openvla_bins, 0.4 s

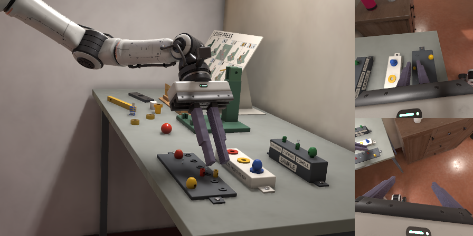R -236 -109 418, 38 91 18, -18 26 -95, 128. L 79 79 862, 21 90 -39, -92 5 -40, 20. Base. Camera 325, 6 -97 -24

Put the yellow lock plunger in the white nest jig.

128 128 128 128 128 128 255 129 136 128 128 128 128 40 128 128 128
